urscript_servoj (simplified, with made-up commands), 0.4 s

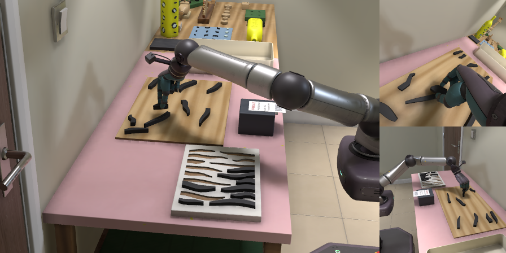R joints -33 67 -84 65 52 60 42, 722 -92 65, 16 7 -98, 40 -92 0, 10, tips 15 29 124, 15 62 126, 6 45 63, -10 43 56, -22 42 51. Torso joints 467. Base. Camera 428 1575 774, 11 -90 -42, -99 -13 2
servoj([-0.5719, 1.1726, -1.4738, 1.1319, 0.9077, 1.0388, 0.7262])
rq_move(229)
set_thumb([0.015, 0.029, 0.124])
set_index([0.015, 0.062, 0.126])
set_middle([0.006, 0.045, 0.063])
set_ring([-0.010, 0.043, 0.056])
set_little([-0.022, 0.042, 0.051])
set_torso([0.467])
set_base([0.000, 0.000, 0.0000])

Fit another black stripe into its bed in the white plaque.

servoj([-0.6733, 1.0113, -1.3574, 1.3342, 0.9994, 0.8562, 0.2561])
rq_move(255)
set_thumb([0.016, 0.038, 0.122])
set_index([0.017, 0.053, 0.123])
set_ring([-0.011, 0.043, 0.056])
set_little([-0.021, 0.041, 0.051])
